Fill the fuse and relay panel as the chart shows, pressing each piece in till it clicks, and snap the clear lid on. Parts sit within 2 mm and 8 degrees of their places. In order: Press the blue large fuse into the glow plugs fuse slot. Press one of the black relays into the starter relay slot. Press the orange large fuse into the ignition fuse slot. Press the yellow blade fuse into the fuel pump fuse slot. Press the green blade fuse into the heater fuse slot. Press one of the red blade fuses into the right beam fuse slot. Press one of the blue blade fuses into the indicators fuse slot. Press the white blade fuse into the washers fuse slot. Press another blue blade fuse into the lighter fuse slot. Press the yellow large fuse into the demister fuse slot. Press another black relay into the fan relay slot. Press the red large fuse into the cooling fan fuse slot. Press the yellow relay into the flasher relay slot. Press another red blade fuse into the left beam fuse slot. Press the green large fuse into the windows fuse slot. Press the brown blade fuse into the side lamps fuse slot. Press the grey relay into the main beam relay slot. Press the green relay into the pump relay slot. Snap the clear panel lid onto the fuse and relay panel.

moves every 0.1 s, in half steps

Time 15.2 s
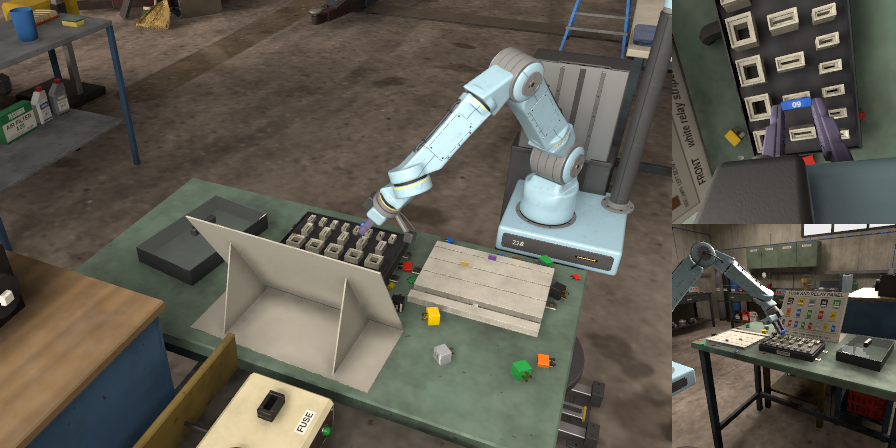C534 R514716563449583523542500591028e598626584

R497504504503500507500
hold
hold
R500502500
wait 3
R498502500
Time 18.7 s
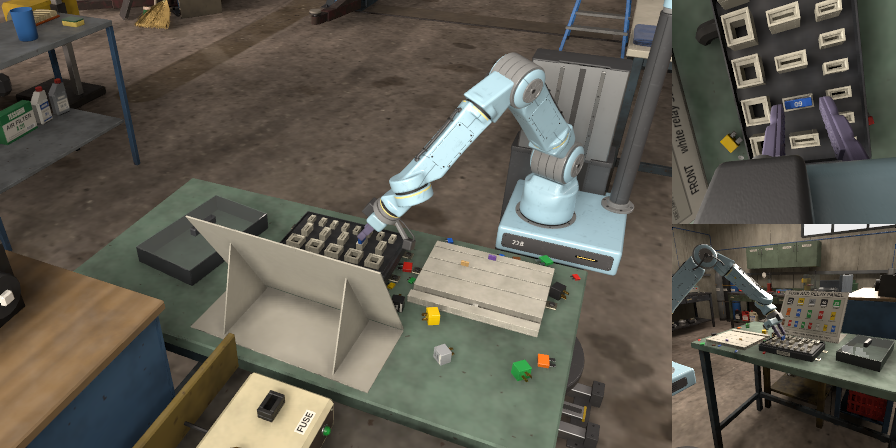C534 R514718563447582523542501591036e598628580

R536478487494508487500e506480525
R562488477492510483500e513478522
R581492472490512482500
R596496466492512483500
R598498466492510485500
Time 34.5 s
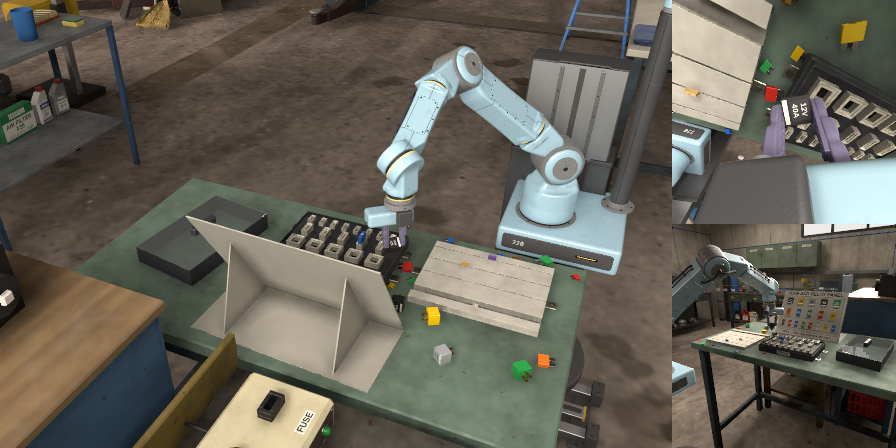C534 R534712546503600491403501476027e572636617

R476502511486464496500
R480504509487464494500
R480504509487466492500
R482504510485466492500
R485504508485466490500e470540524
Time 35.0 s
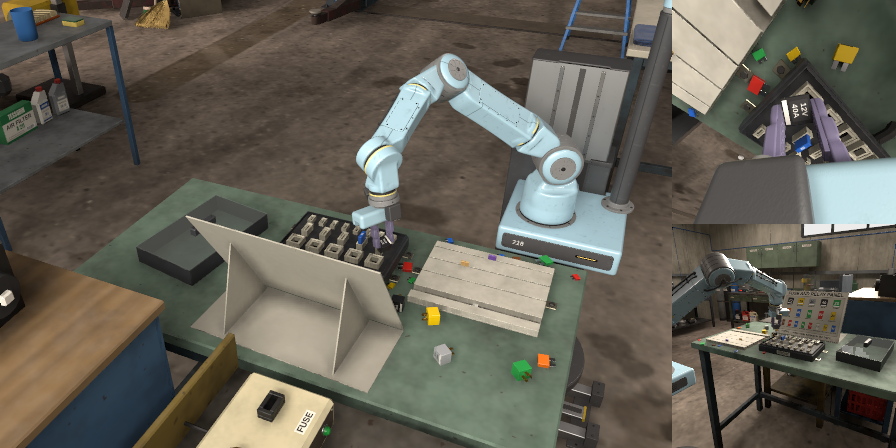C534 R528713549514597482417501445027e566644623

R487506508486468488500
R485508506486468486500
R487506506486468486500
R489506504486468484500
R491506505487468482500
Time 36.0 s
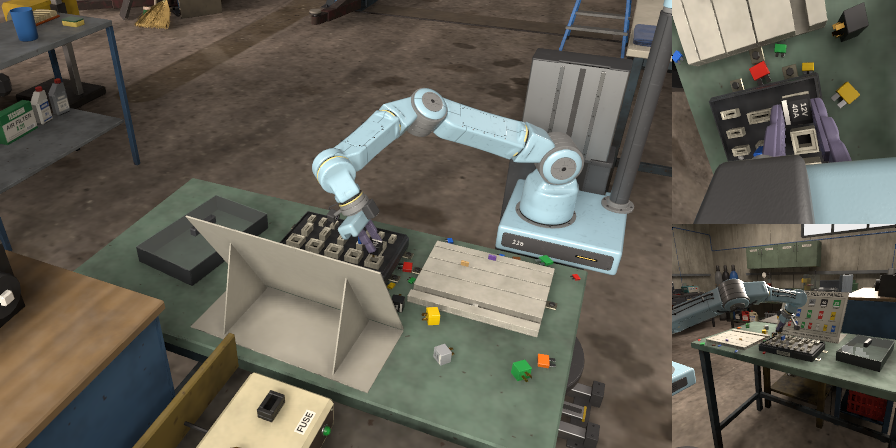C534 R523716551550583477456501410027e554665620

R500500500500498498500
R500500500
hold
hold
R500508502498500502500
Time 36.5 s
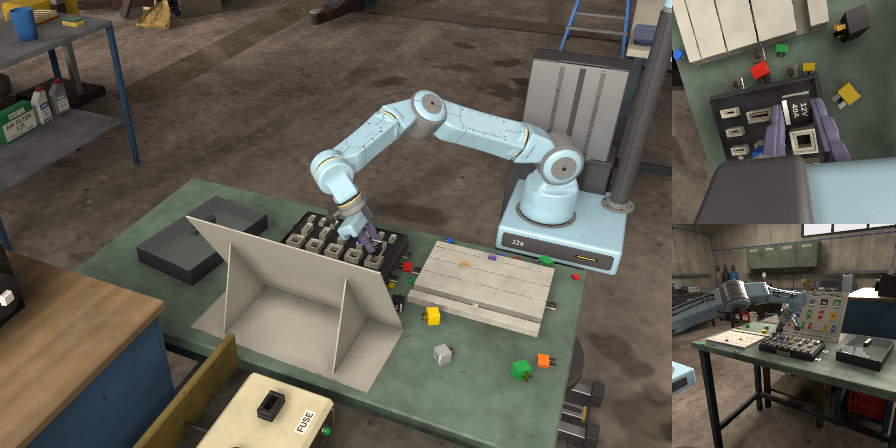C534 R523716551551583477457502410027e554665620

R498518502
R497518504498500502500
R498512502
R500512502
R500516498
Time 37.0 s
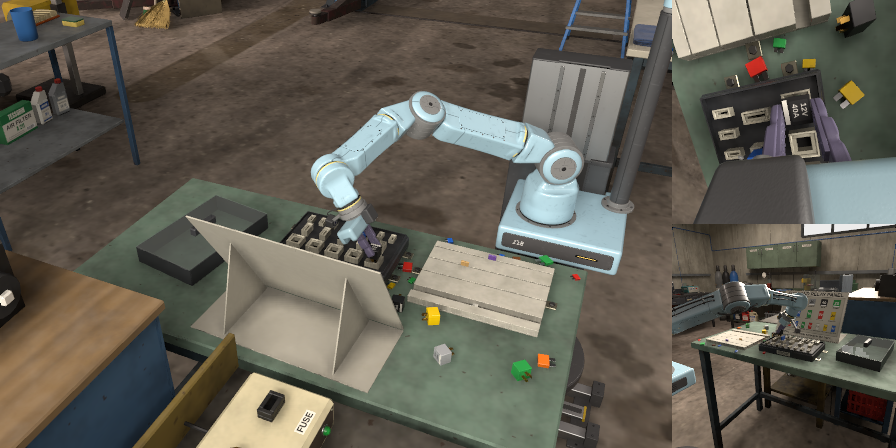C534 R523720552550583476457500410027e553667621

R500520500
R500526498
R502526498
R502526498
R500514498
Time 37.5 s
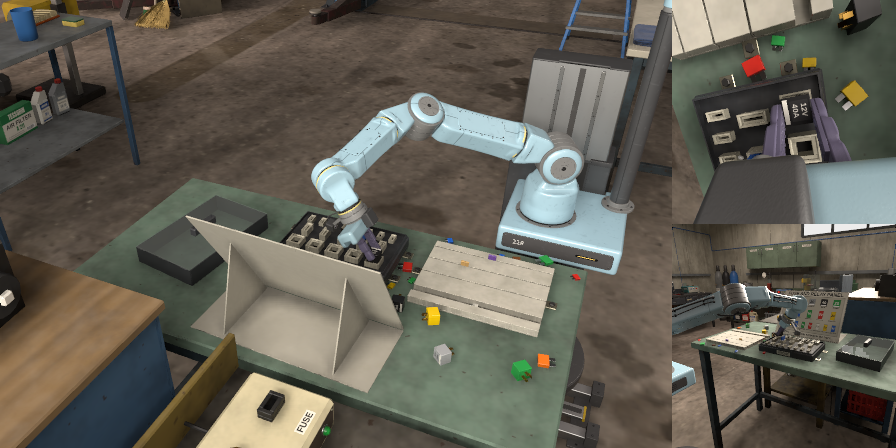C534 R523722552550583475457499410027e553668622

R500508500
R500506500
hold
hold
R500506500502500500510
R500506500502500500509
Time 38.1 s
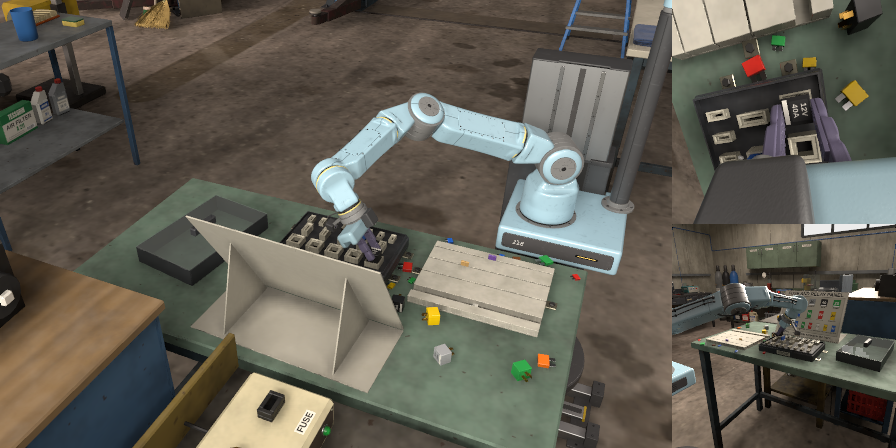C534 R523722552550583476457500410027e553668621

hold
hold
R500498500
R502496500
R502494502
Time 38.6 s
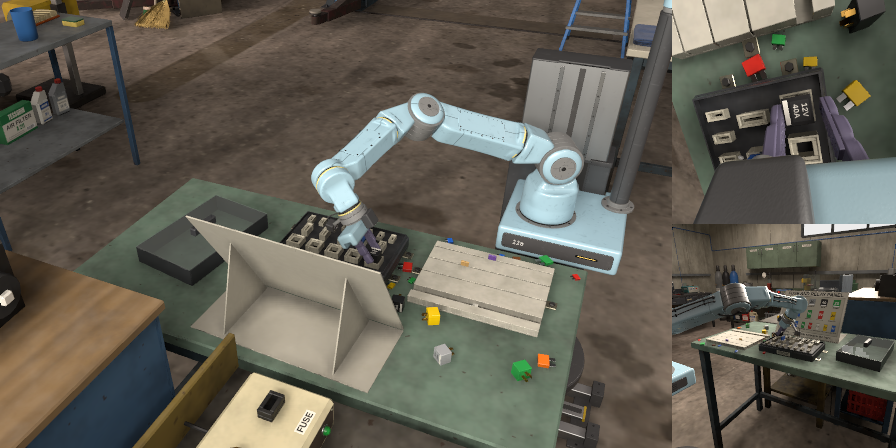C534 R523723552550583476457500410036e553668621

R500496502
hold
hold
hold
R500480500e502496500
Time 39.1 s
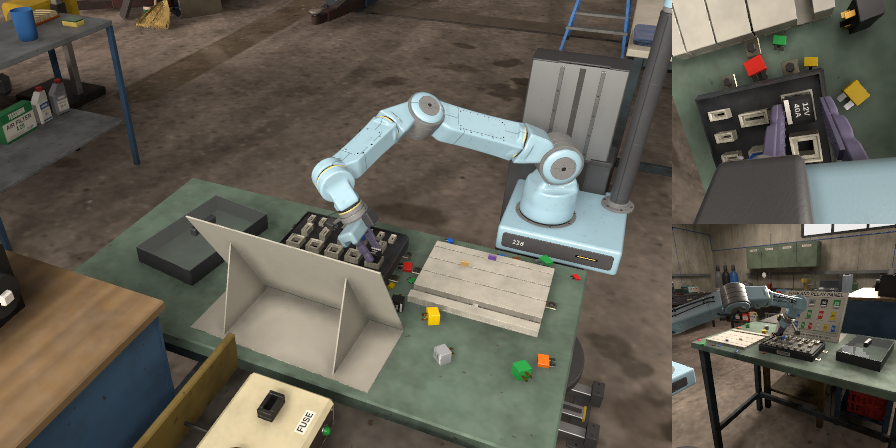C534 R523722552550583477457500410036e553668622

R500462498e508486501
R505466495503512505500e509474509
R509480491505522509500
R514490490506530511500
R514492486508534513500
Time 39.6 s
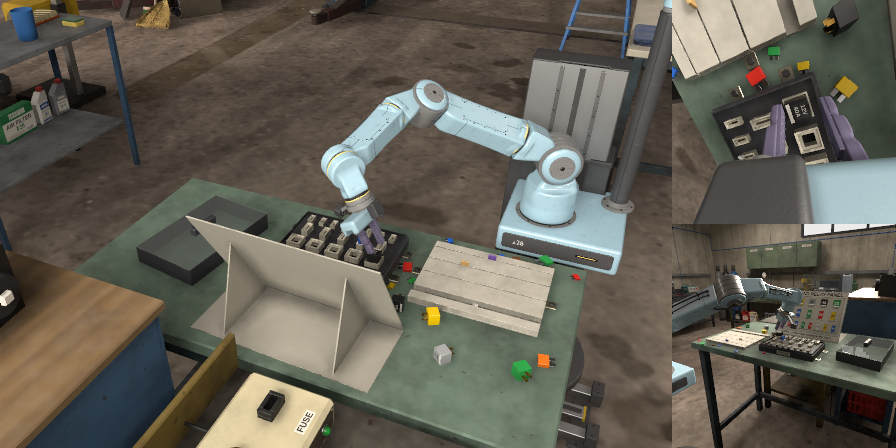C534 R525715550540587472442501419036e556661625

R517492482510536514500
R517492482510534512500
R519494483510536512500
R521498481511536510500
R524498477513536510500
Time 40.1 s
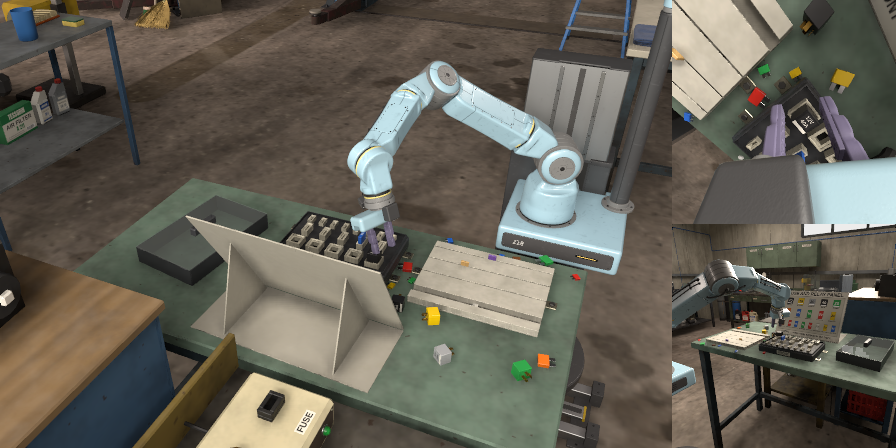C534 R530714545521593471418501442036e562649627

R524500473513534508500
R529500470515534508500e525468467
R531500468515536508500
R533500467515536506500
R536500465516534504500
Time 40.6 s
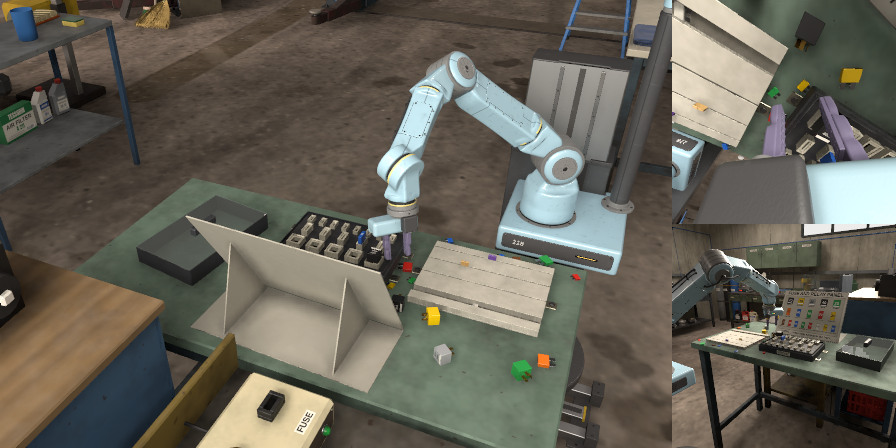C534 R538714536507598480404501472036e569640617

R538504459516534504500
R543502458516534504500
R545502456516534502500
R545504454516534502500
R548506451516536500500
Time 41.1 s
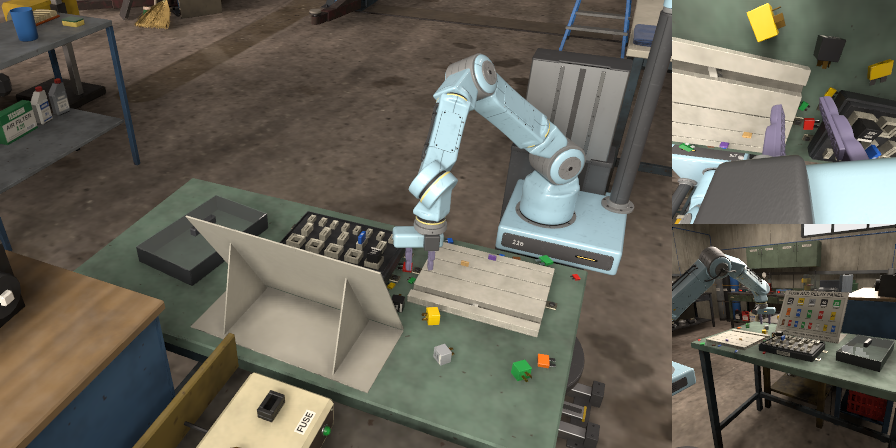C534 R550715524500600493400500504036e578635600

R550504449514536500500
R550504447514534498500e522514433
R553506445517534496500e520522432
R550508447517534496500
R555508445515536496500
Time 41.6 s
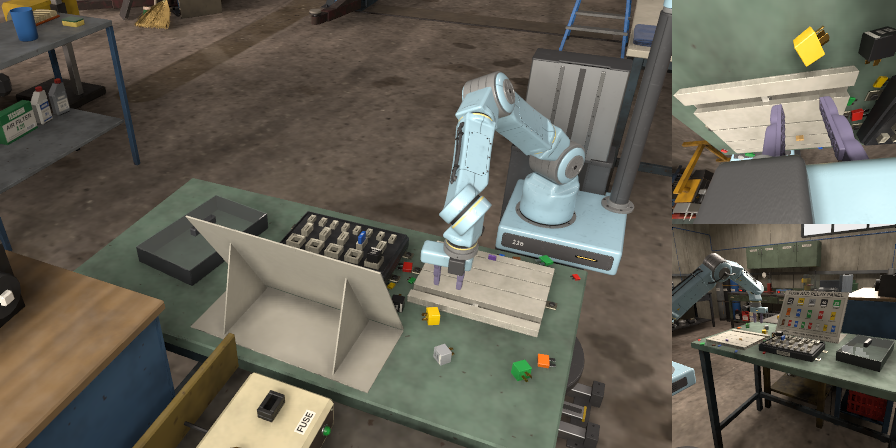C534 R564716510503600507407500537036e585639582

R552506447513534494500
R550508449513534492500
R550508449513536492500
R550510451513534492500
R548510452512534490500
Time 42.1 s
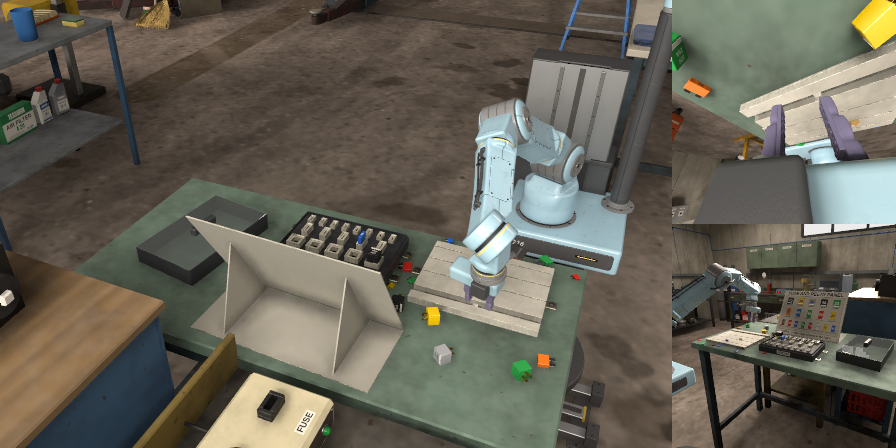C534 R578718496514598516424500565036e591648565

R546512452512536490500
R541510456512534490500
R540510460510534487500
R538512463508534487500
R536514465508534487500
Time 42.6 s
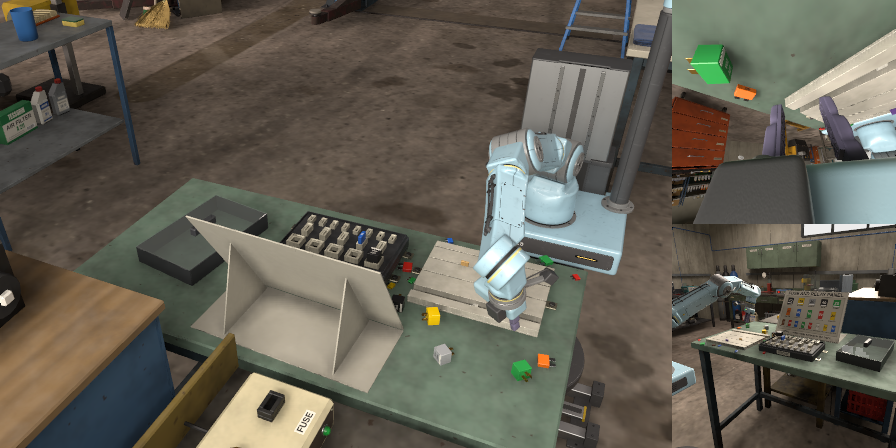C534 R589721485531593518449500586036e596660553

R531512468506536487500
R529512470506536487500e496534487
R526512474504534486500
R524514475504534484500
R521512479502534484500
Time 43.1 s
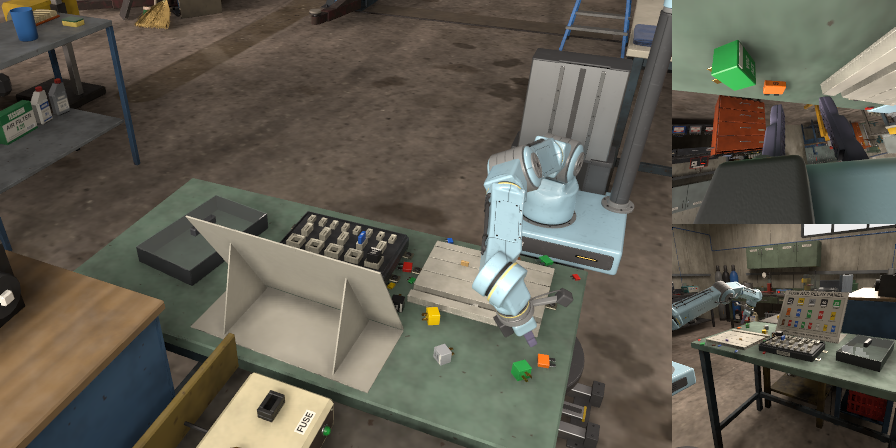C534 R596725477548587510480500598036e596668549

R519514479502536484500
R517514482500536484500
R517512484500534486500
R514512486498534486500
R514512486498534486500
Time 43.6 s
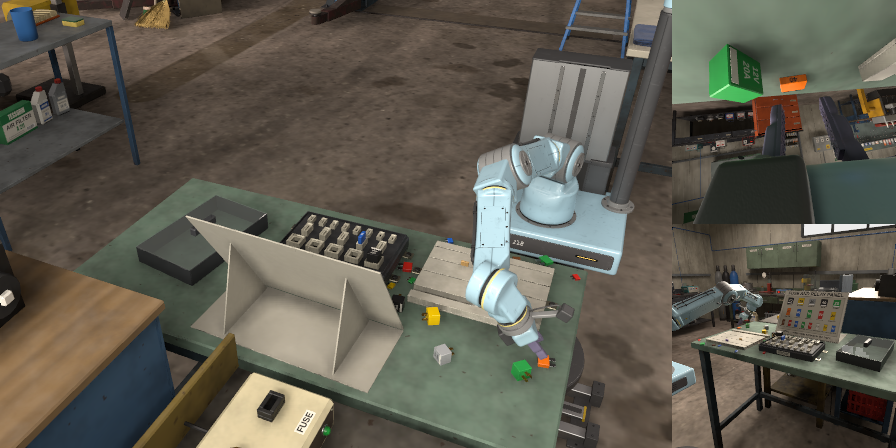C534 R601729472560579492513500599036e591669552

R507508491498526490500
R505504495499516494500
hold
R500502500
hold
hold
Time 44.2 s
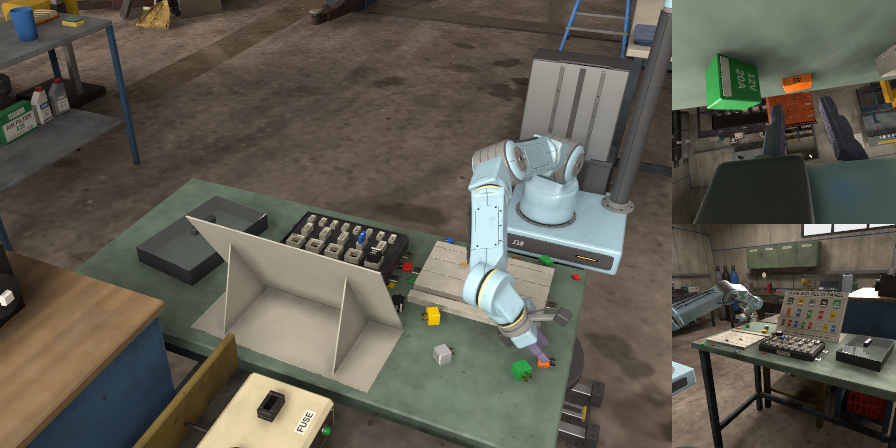C534 R602729471562577485523500597036e589667554

R506512501
R510522501
R508524501
R502520500
R500514500
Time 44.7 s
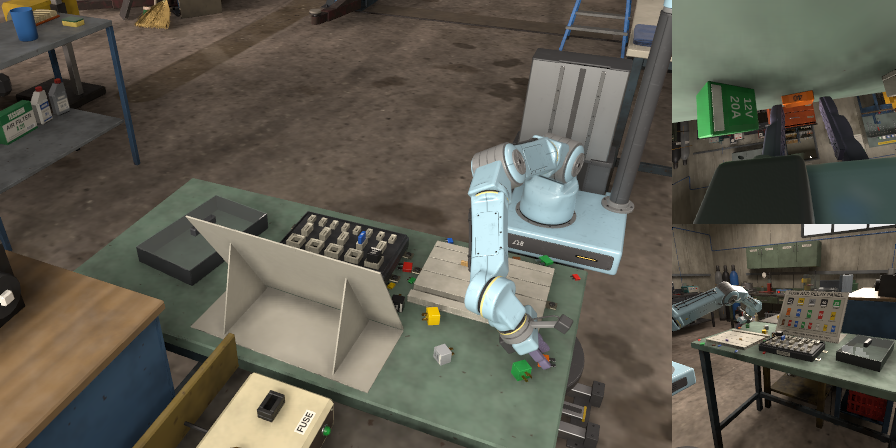C534 R603734471562577486523499597036e588669554

hold
hold
R500500500498500500464
hold
hold
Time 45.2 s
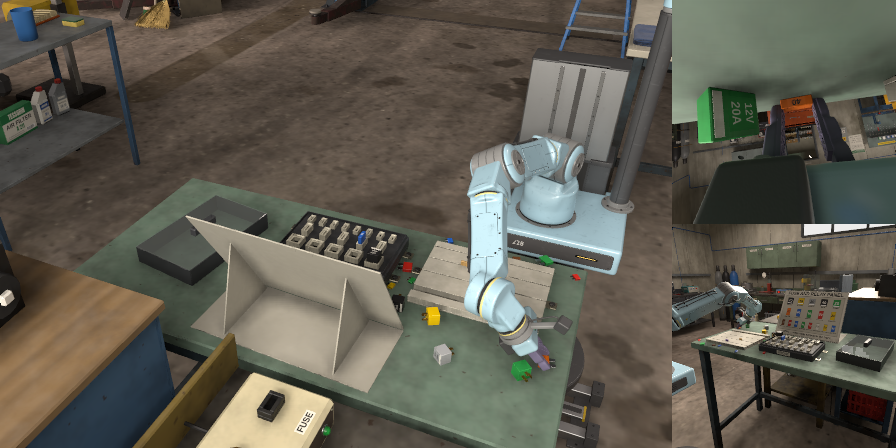C534 R603735471562577485523500597028e588669554

hold
hold
hold
R500488500
R500476502500502500500
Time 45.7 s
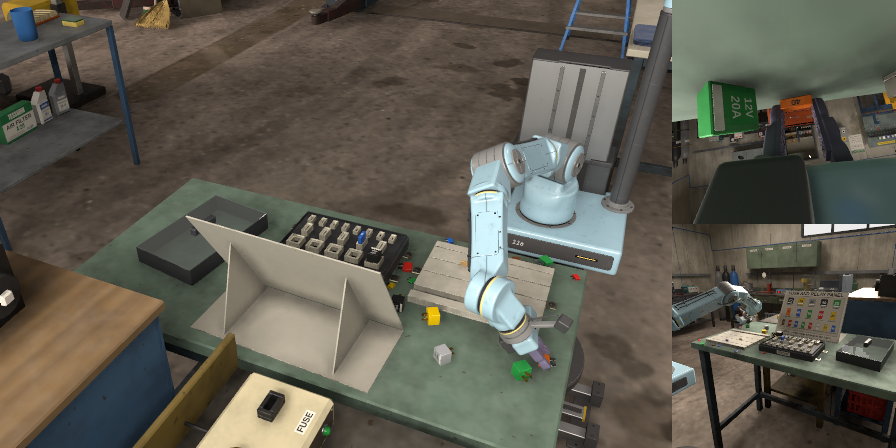C534 R603733471562577485523500597028e588669554

R499468518500506500500e488468525
R498466538502508498500
R496464564500510498500
R499470585500510500500
R499480599500510500500
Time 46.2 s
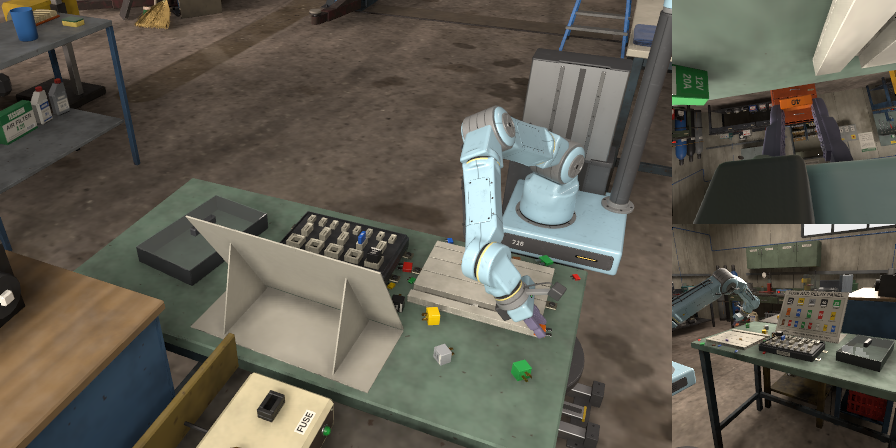C534 R603725487561577479532500595028e584654568

R499492599500508500500
R498504595502508498500e479454576
R499508589502510498500e481464570
R498514570500510500500
R499516548500508500500
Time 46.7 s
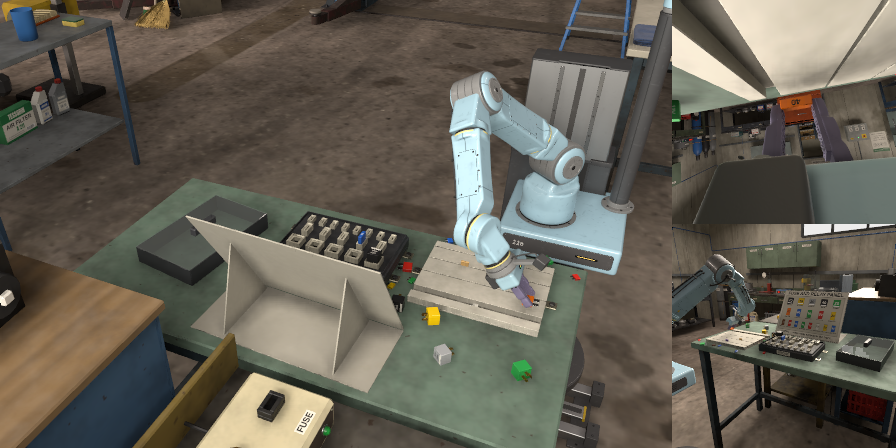C534 R603727509559576474540500592028e579641587

R500520524
R501518506
R500516500
R500512500500502500510
R500506500500502500508
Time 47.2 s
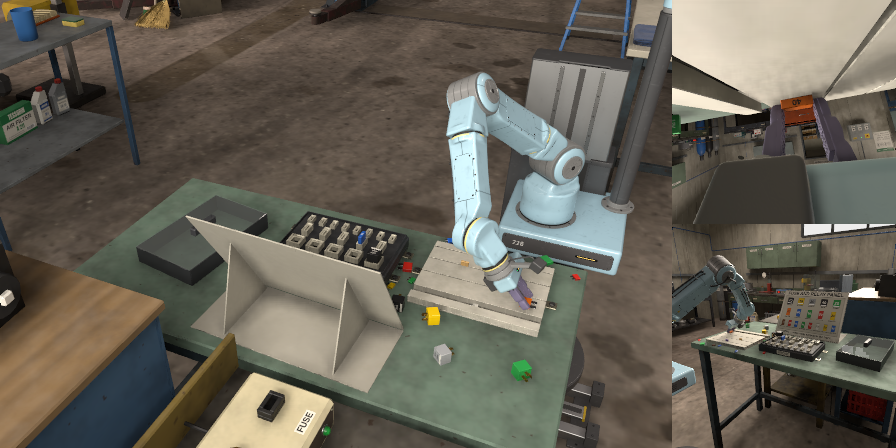C534 R603731511559576473542500591034e578642588

R500502500500500500500
hold
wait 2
R498496498
R497490495
R494486499495500491500
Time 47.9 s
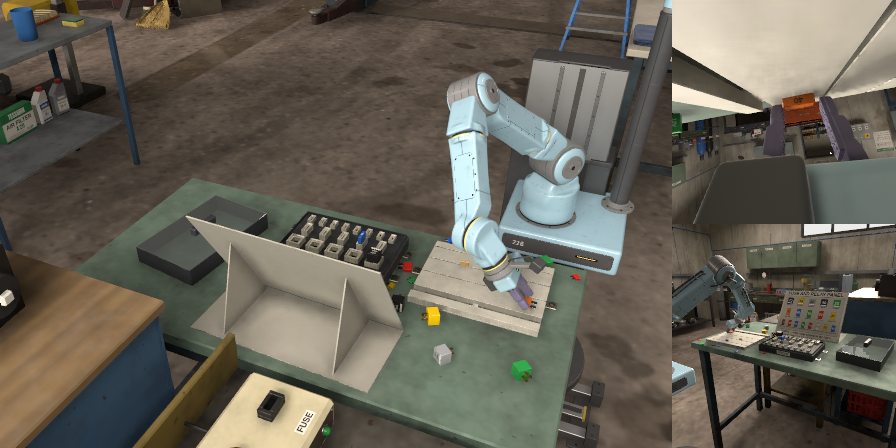C534 R602730511559576474541500591036e578642588

R490484502492500483500
R479484507490500474500
R475482506486500472500
R479486505489500476500
R490492502492500485500
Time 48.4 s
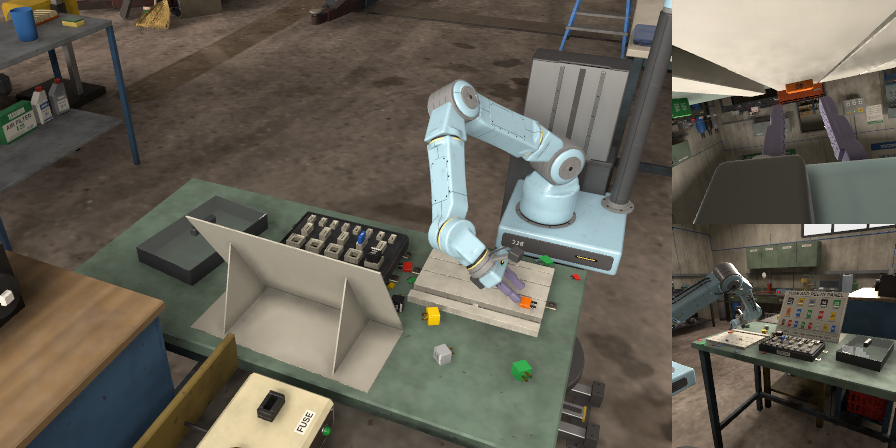C534 R597726512573560467541500591036e568650596

hold
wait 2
R500500500
hold
R506504499
R516512498
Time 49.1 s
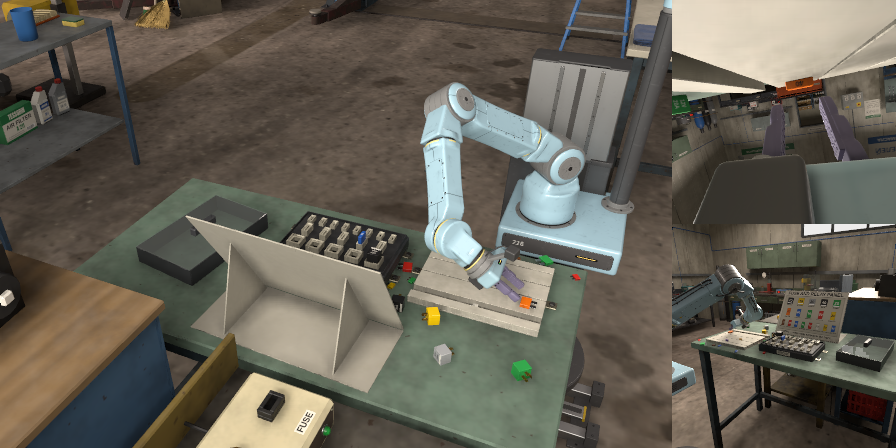C534 R598726512575557466541500591036e567651597

R521520497e495512495
R515522496
R507518497
hold
R500504500
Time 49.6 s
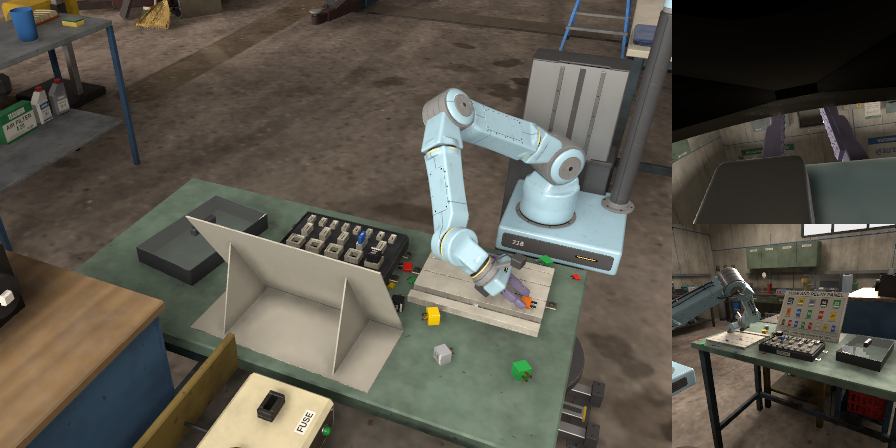C534 R601730511575557466541500591036e566654595

R500502500500500500464
R500500500
hold
hold
hold
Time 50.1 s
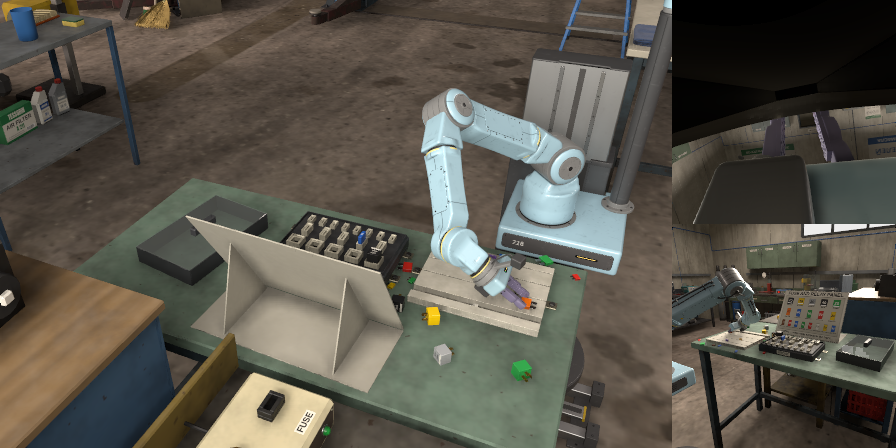C534 R601730511575557466541500591028e566654595

hold
hold
hold
R500488500
R498478502502500502500
R491476507506500511500
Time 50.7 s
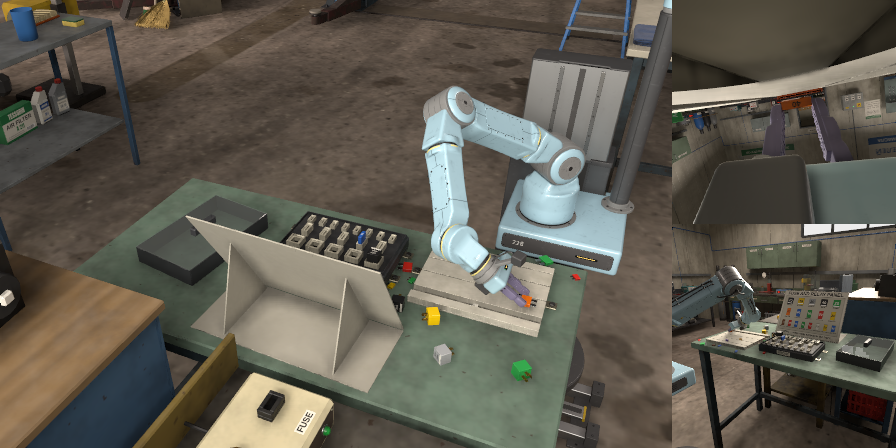C534 R601728511574558466541500591028e567652595

R482478511511500522500
R473478516514500530500
R465476521515500535500
R456476526515500537500
R449478531515500535500
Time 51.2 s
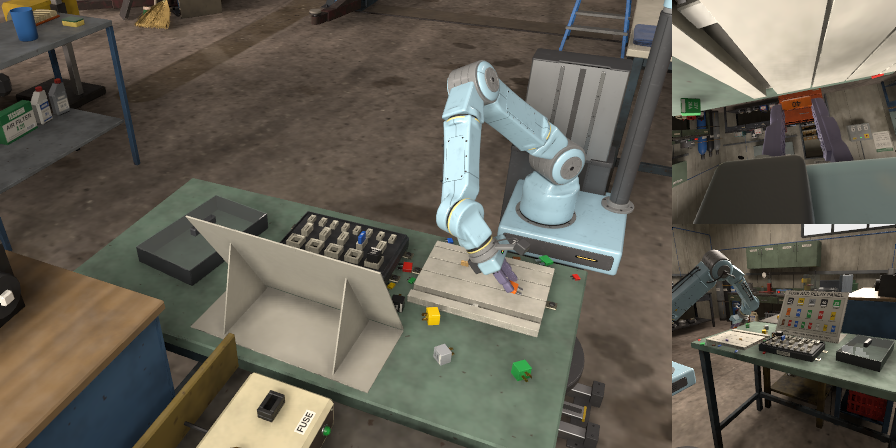C534 R593722516555579475541500591028e580635595

R438480539517500535500e543456508
R424482545517500535500
R416484550515502535500
R411484552515500535500
R411486555515500533500
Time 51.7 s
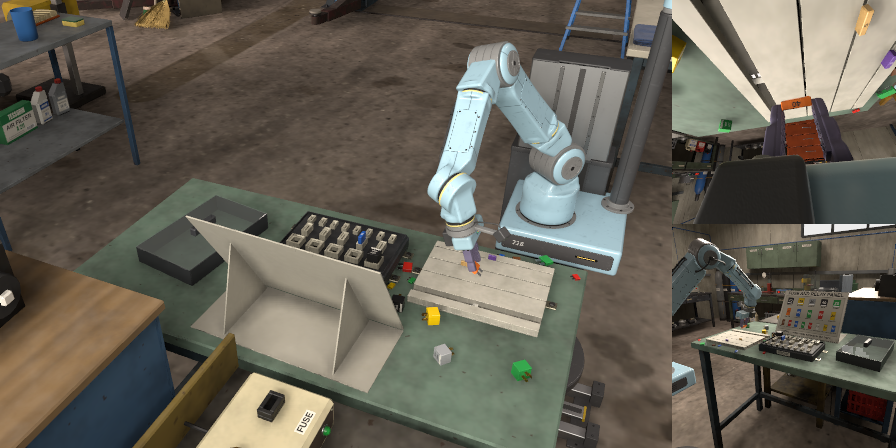C534 R573716529527595487542500591028e590626597

R407490557515500533500
R407492557515500533500e509488507
R409494555515500533500e505492505
R407496555515500535500e508494501
R413498552517500537500e509496495
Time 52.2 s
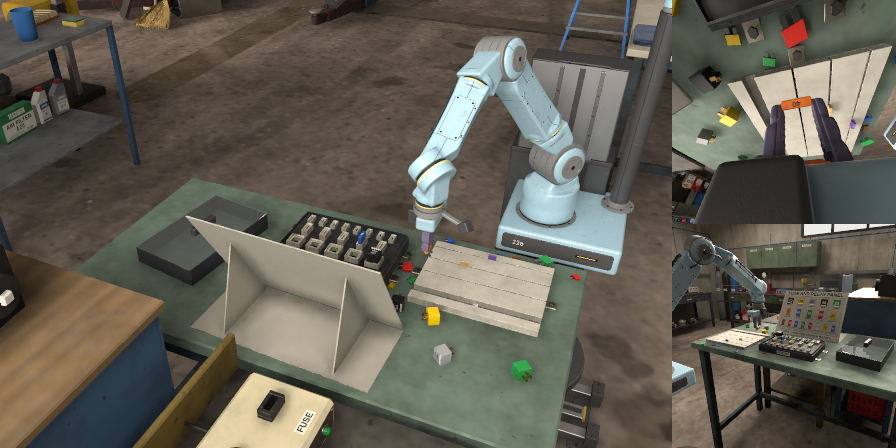C534 R548714544497600501542500591028e593622599

R422498547517500537500e512498490
R431500542517500535500
R442502534517500535500
R451506527515500537500
R460508524515500537500
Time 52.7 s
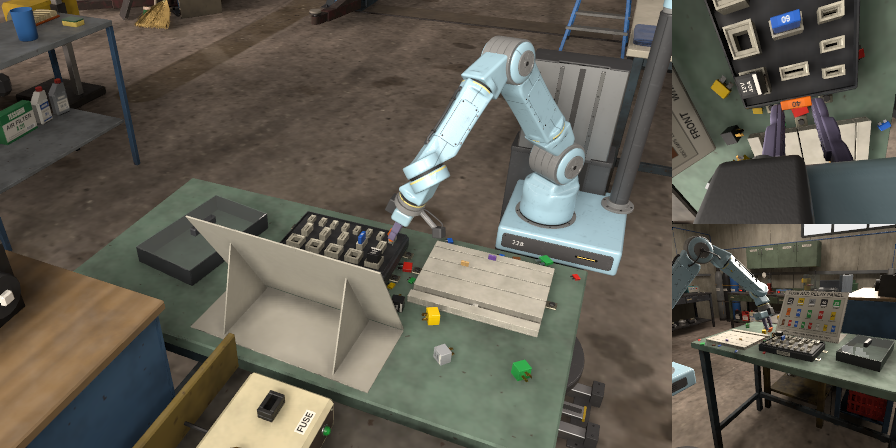C534 R530714555465592516542501591028e597622594

R469510520515500535500
R480510511512500526500
R491508505508500515500
R495506503
hold
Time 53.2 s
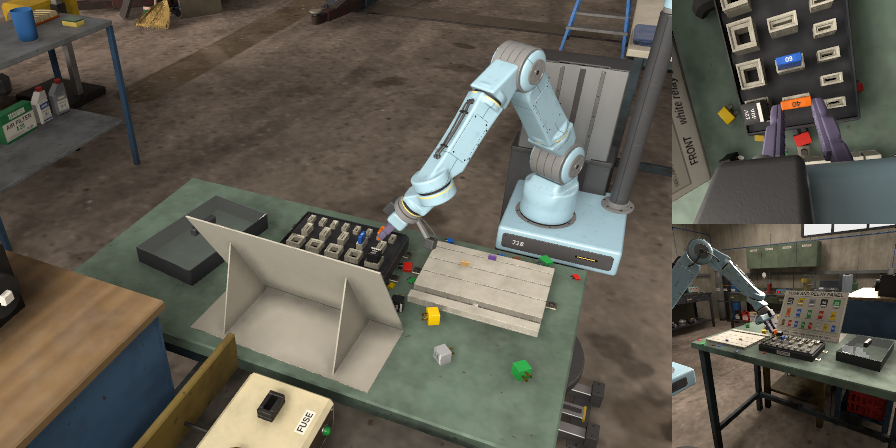C534 R525716558448582524542501591028e600623588

hold
hold
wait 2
R502510498
R502518498
R500518498500500502500
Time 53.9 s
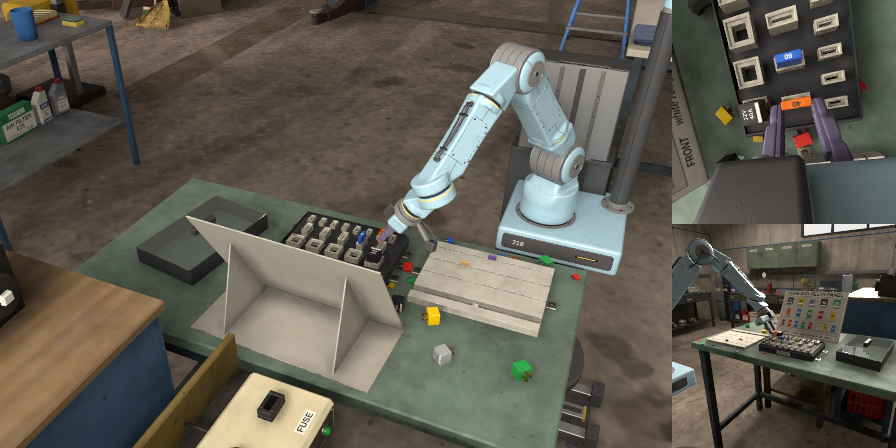C534 R525718558448582524542501591028e599624587

R500512500
R500514502
R500520502
R500522500
R498526502
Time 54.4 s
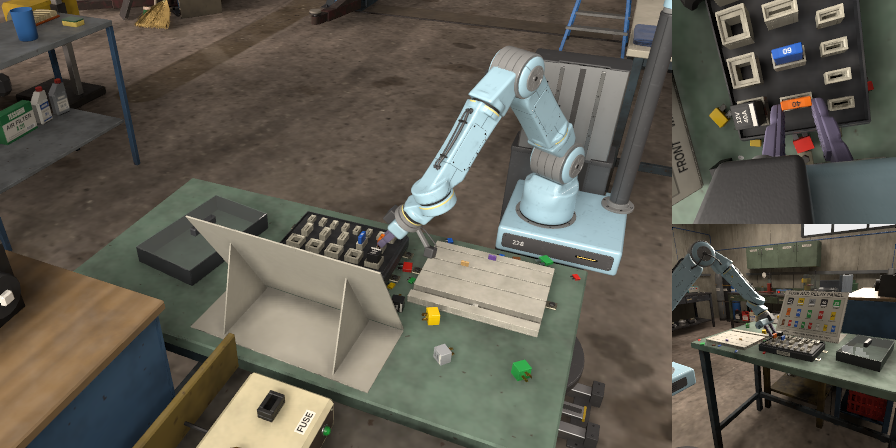C534 R525721558447581524542501591028e599626585

R498528502500500498500
R496526501
R498514500
R498508500
R500506500
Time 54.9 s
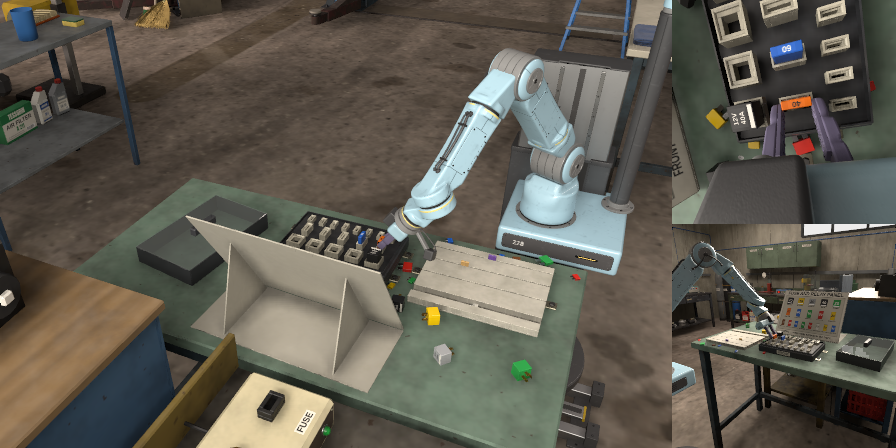C534 R525723558447581524542500591028e598626584

hold
hold
R498506500500500500510
R498506500500500500508
hold
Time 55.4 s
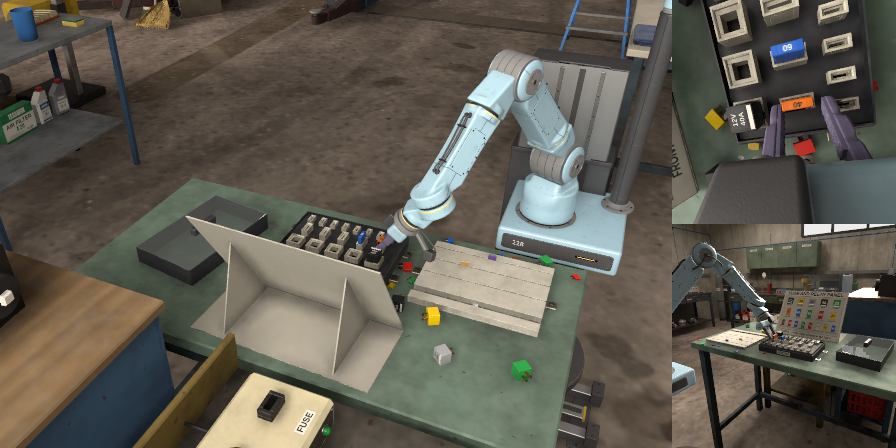C534 R525723558447581524542501591036e598627584

hold
R500498500
R500494498
R500480498
R500462498
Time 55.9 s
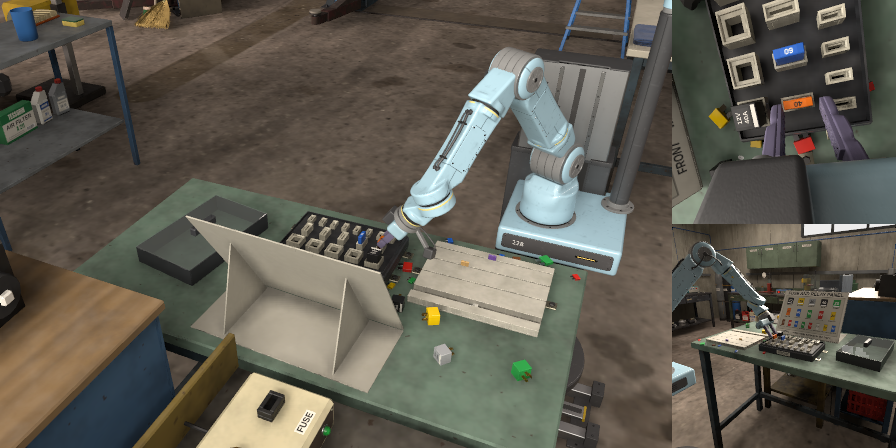C534 R525720558447581524542501591036e599626584

R500456500e507482523
R500462502
R500476502
R502490500
R500498500
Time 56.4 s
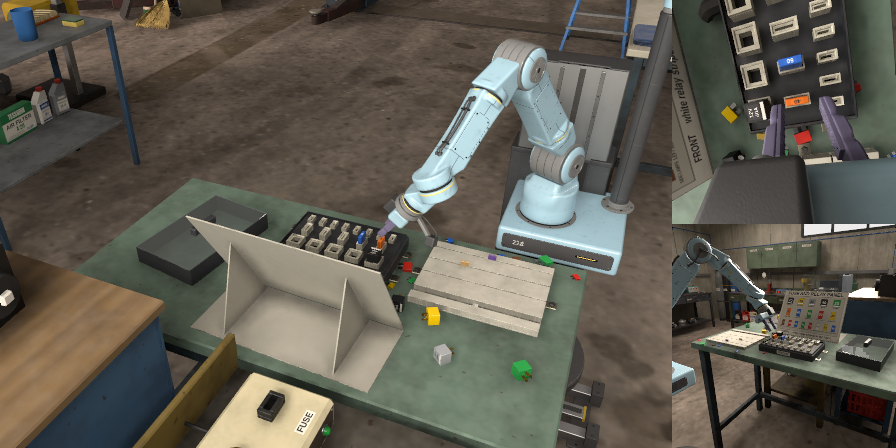C534 R525713558447581524542501591036e601622588

hold
hold
B500497500
B500490500
B500481500
B500471500
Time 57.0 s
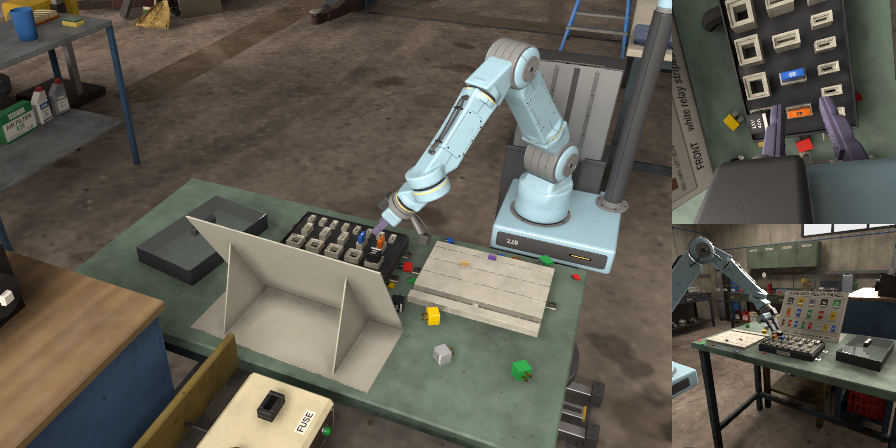C534 R520713560447581524542501591036e597622590

B500462500
B500454500
B500447500
B500441500
B500437500
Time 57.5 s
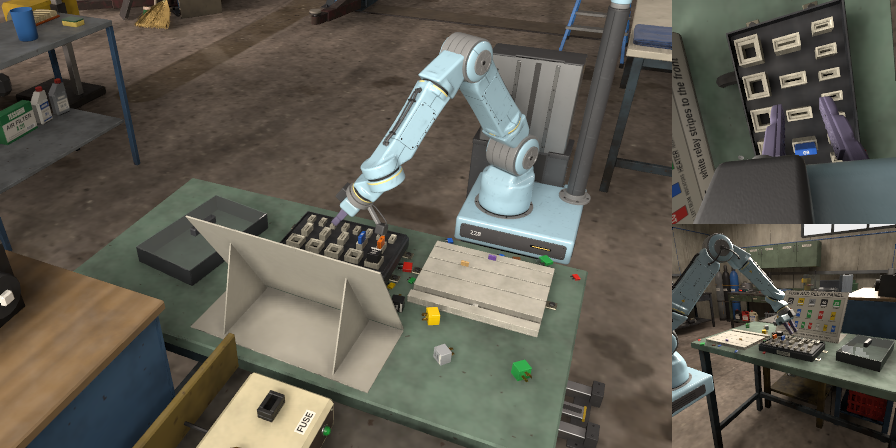C534 R495713572447581524542501591036e573622601

B500436500
B500434500
B500434500
B500436500
B500441500
